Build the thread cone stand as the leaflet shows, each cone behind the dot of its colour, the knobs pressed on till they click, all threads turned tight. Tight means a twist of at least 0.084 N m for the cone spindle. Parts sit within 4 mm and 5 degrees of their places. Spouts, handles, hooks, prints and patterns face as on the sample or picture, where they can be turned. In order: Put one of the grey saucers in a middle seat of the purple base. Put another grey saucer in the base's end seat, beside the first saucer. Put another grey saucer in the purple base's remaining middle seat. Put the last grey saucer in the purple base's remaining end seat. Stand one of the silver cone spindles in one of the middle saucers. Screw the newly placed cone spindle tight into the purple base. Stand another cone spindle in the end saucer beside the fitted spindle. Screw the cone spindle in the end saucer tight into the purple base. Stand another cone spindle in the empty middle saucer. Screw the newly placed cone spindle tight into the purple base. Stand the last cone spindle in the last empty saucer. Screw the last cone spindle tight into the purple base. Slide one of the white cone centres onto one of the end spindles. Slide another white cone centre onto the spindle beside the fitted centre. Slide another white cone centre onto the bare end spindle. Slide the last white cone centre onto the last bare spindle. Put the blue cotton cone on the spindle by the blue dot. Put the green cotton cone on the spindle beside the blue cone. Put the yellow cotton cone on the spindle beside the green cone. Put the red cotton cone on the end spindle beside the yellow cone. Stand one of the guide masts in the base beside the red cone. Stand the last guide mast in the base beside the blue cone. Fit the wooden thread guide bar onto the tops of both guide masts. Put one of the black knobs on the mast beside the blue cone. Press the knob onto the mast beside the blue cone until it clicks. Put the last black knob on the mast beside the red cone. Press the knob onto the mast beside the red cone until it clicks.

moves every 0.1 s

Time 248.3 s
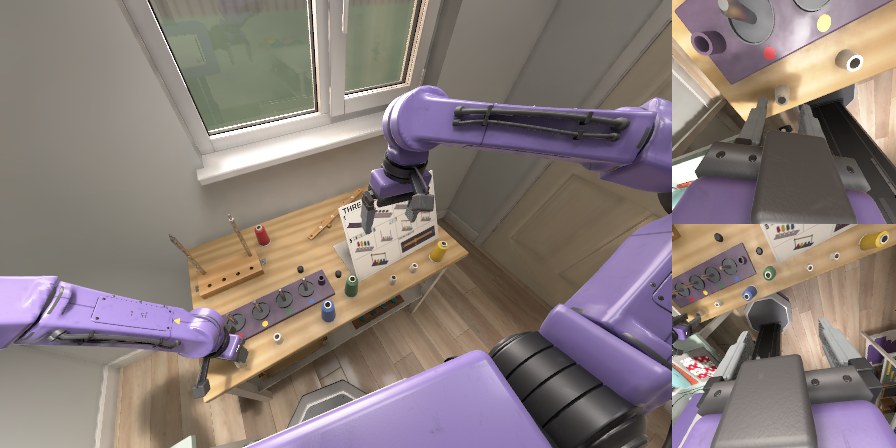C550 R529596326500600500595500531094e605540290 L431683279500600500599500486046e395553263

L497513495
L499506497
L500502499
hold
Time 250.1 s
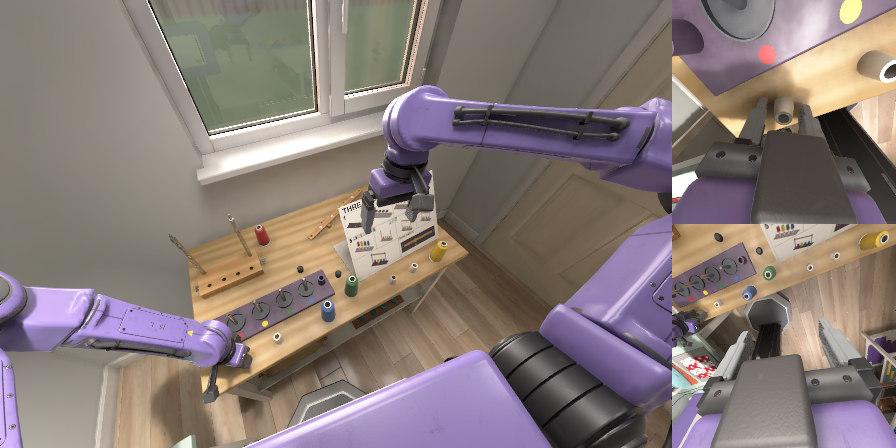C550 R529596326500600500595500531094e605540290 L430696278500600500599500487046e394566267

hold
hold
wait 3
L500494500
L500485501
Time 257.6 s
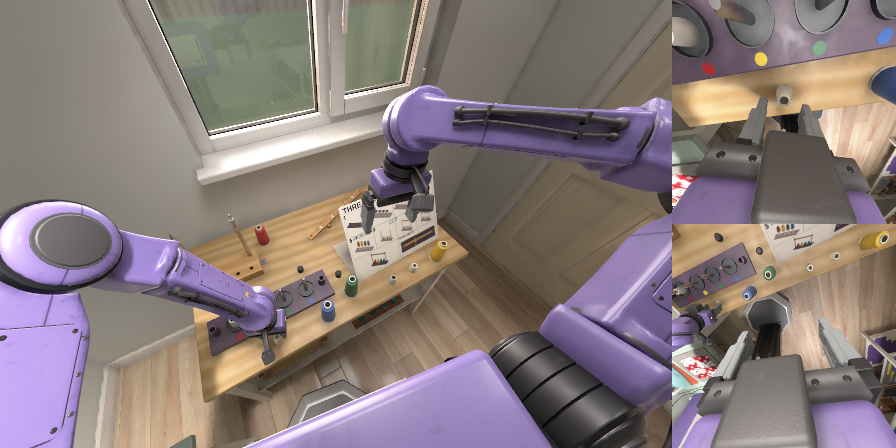C550 R529596326500600500595500531094e605540290 L456685294500600500599500514046e427553279

L500511501499500499500
L500521501
L500528501
L500527501
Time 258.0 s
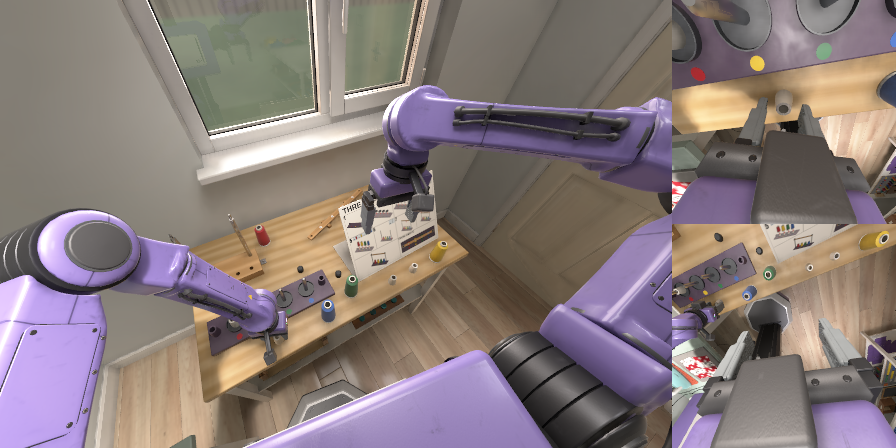C550 R529596326500600500595500531094e605540290 L456692294500600499599500513046e427558281

L500521500
L500512499
hold
hold
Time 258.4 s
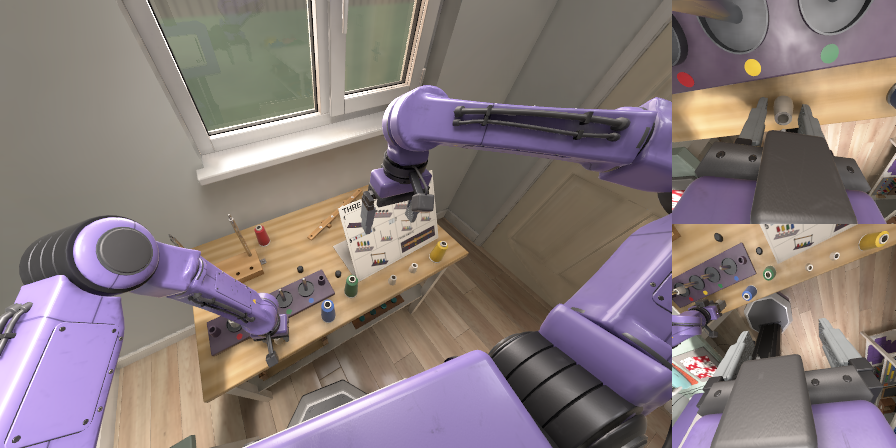C550 R529596326500600500595500531094e605540290 L456697294500600499599500514046e430562283

hold
hold
L500500500500501500476
hold
hold
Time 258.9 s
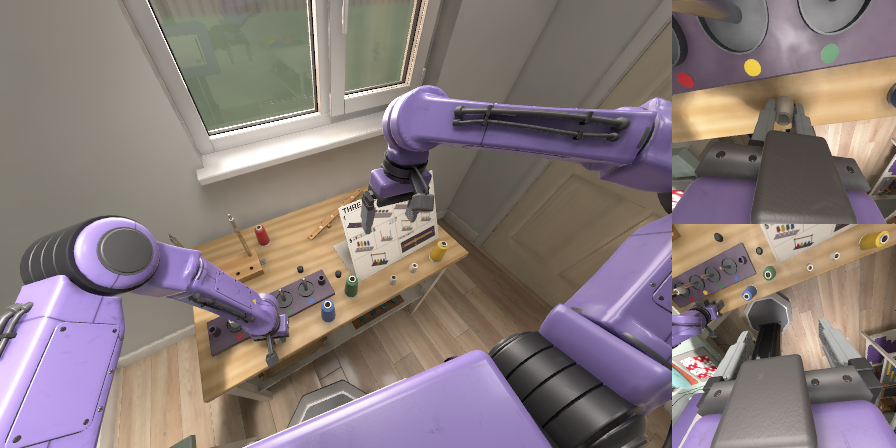C550 R529596326500600500595500531094e605540290 L456697294500600499599500513026e430562283

hold
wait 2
L500494500
L499486501
L497472504500499500500e485478491
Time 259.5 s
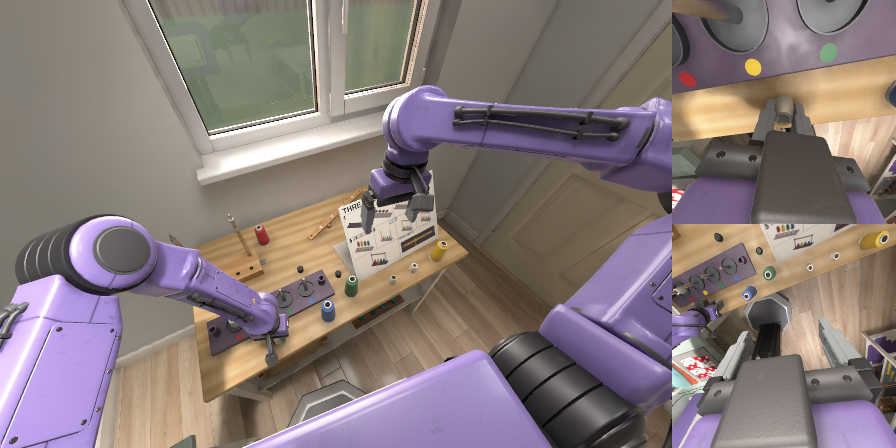C550 R529596326500600500595500531094e605540290 L456696294500600500599500513026e429561282

L494459507e475470485
L490447511500498500500e466464478
L487441515500498500500e462464473
L485442518500498500500e462468471
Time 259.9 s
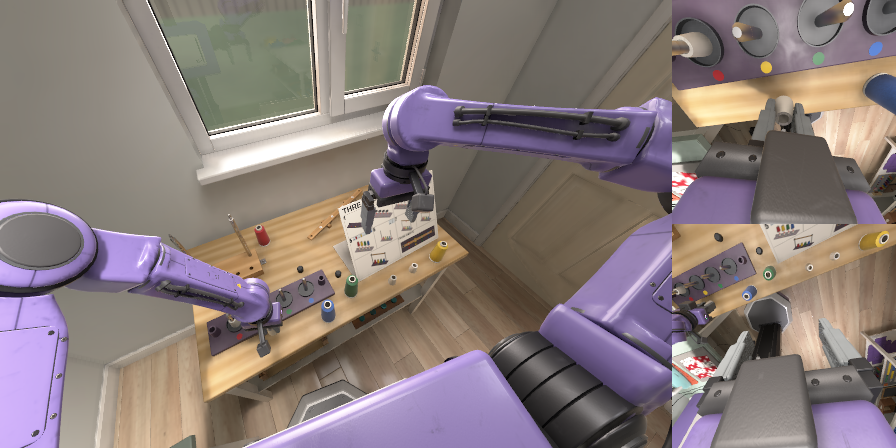C550 R529596326500600500595500531094e605540290 L453679297500600500599500515026e420550276

L484448519499497500500e466475472
L484463518e474486480
L485479517499498500500e481496488
L486492515500498500500
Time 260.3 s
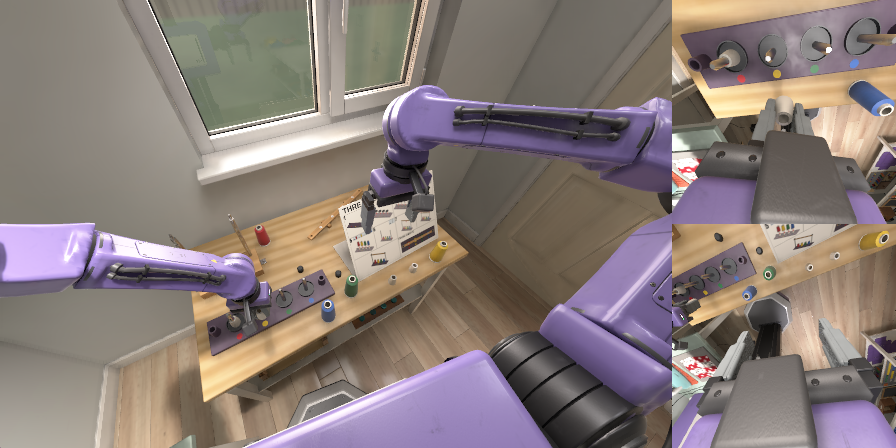C550 R529596326500600500595500531094e605540290 L448665304500600499598500517026e410544269

L487499515500498500500
L483503520500497500500
L479506525500497500500
L479507524500497500500
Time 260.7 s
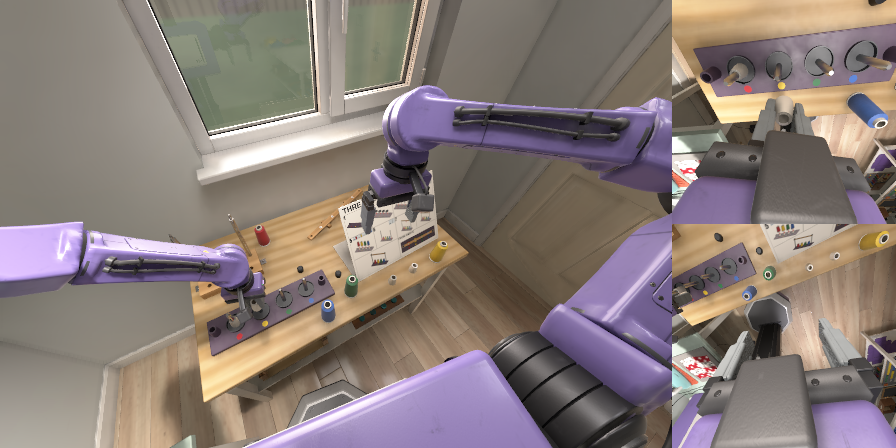C550 R529596326500600500595500531094e605540290 L442666310501600499598500520026e407547268

L483507519500497500500
L490505511
L495502505
hold
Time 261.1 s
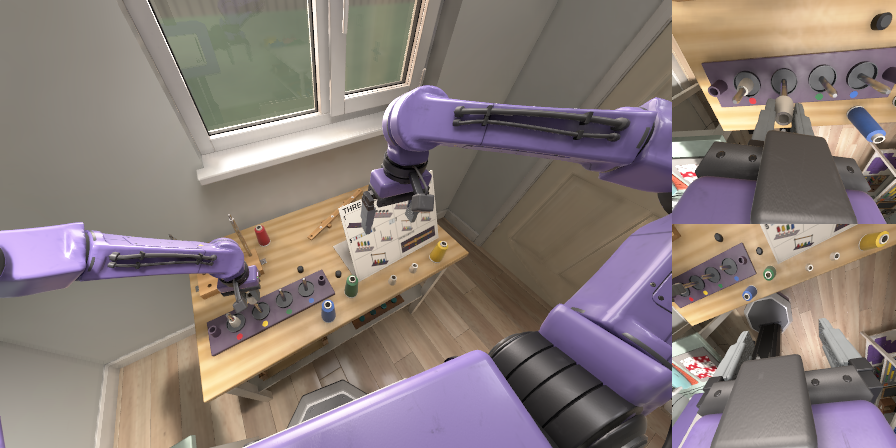C550 R529596326500600500595500531094e605540290 L438668315501600499597499523026e406550269

hold
hold
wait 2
L501504500
L501509500500500501500e501507504
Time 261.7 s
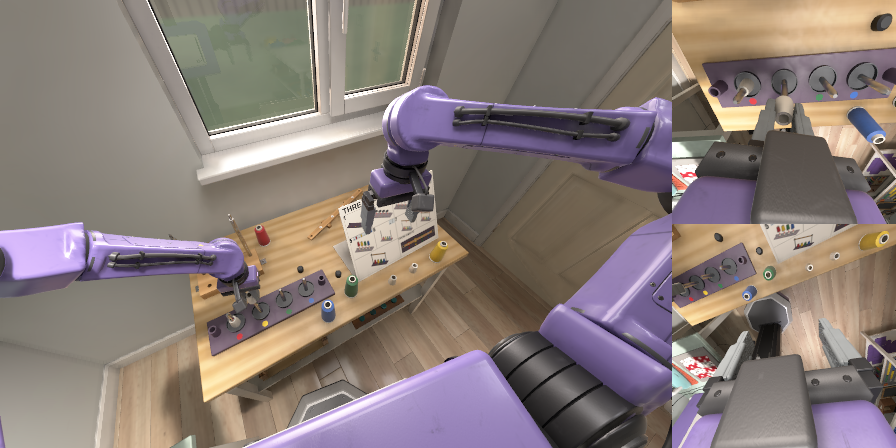C550 R529596326500600500595500531094e605540290 L438668315501600499597499523026e405550269

L501514500
L500517500
L500521500
L500526500
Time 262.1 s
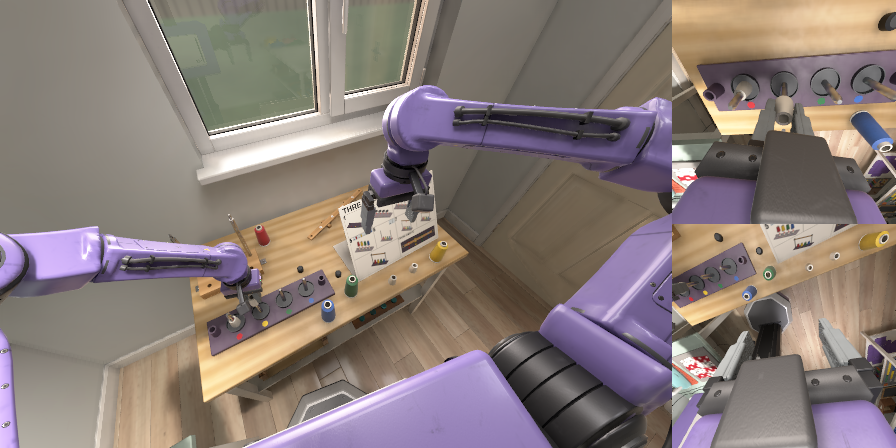C550 R529596326500600500595500531094e605540290 L438673315500600499597500523026e406554272

L500534500
L500539500
L500537500e506527511
L500531500e504523508
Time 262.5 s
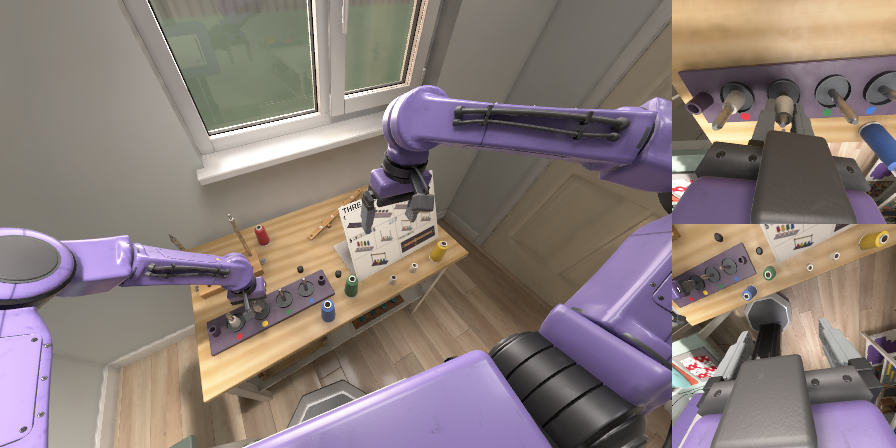C550 R529596326500600500595500531094e605540290 L438683315500600499597500523026e409562276

L500522500e502517505
L500515500
L500508500
L500504500500500500514
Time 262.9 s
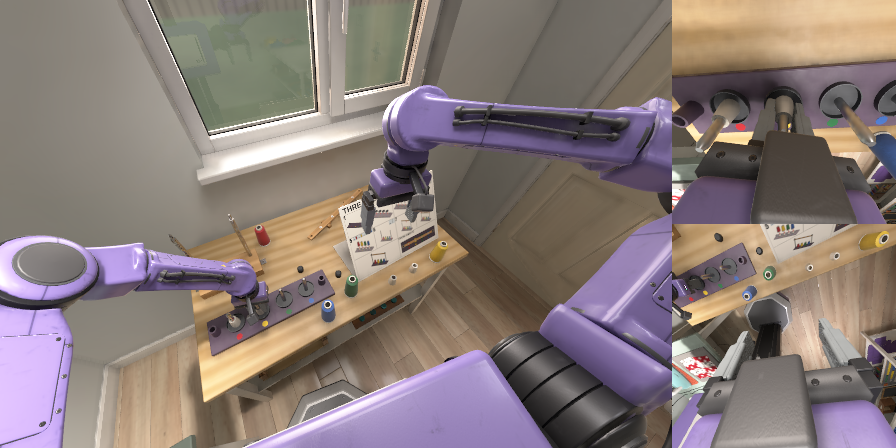C550 R529596326500600500595500531094e605540290 L438691315500600499597500523026e410567277

hold
hold
hold
hold
hold
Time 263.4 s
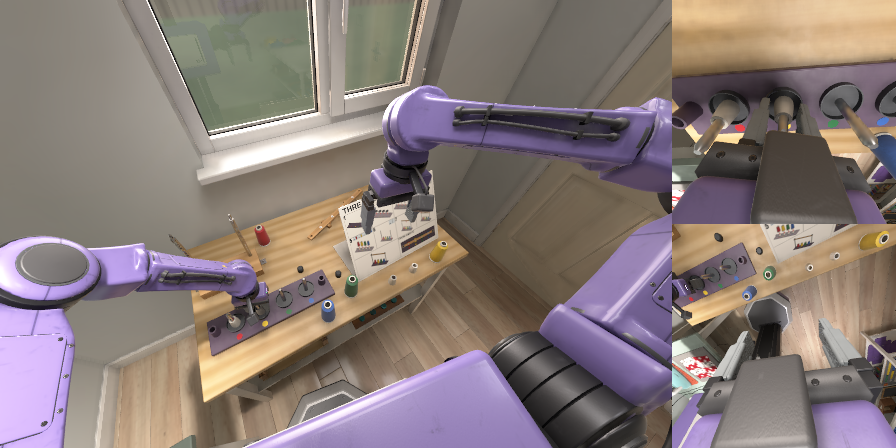C550 R529596326500600500595500531094e605540290 L438692315500600499597500523040e410567277

R506500503500500500460e505508502 L500493500
R513500508500499500460e510516503 L500485500
R526500517500499500460e517523500 L500470500
R539500525500498500482e521528496 L501458500
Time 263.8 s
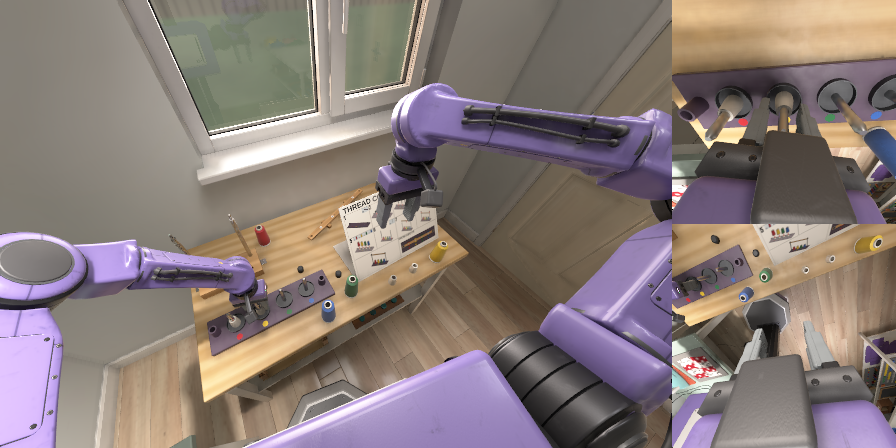C550 R534596330500600500595500532046e608544291 L438686315500600499597500523040e409564276

R548500531500498500500e523534495 L500448499
R551500532500497500500e521534495 L499443498
R544500528 L497438496
R534500522 L493434494500500499500
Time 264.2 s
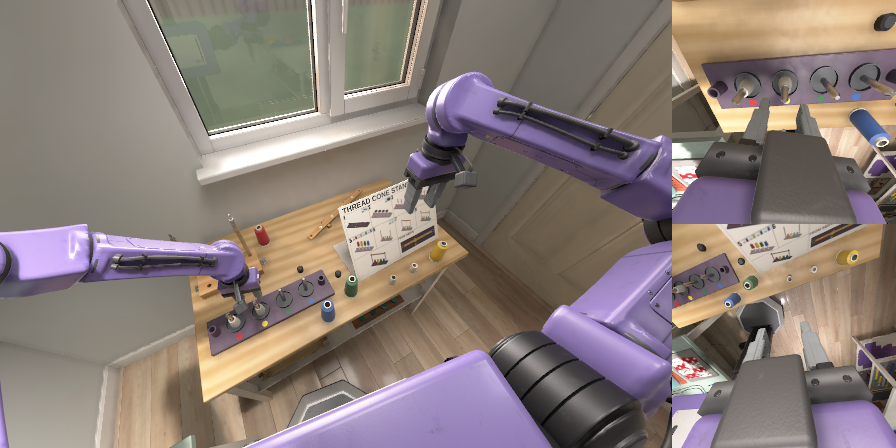C550 R550596340499600500594501534046e615555289 L437666314500600500597500523040e405551270

R524500516500499499500 L491431492e482460462
R518502512 L490430491e482464459
R521509514 L490430490e484467458
R527520518500499500500 L490430490e487470458
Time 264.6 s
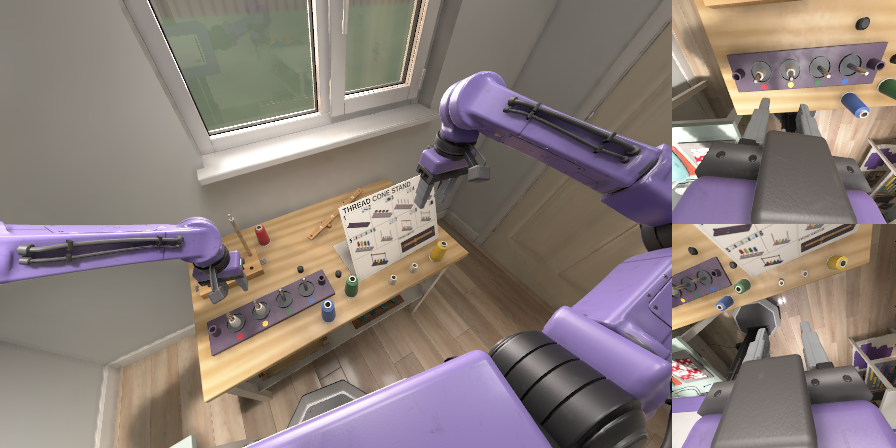C550 R557598345500600500594500535046e617558288 L434643312501600500597499523040e400538257

R528538518500498500500 L490431491e490474458
R523554515 L490436491e491478460
R517566510 L487451488e491485465
R512569508 L484469485e490492470
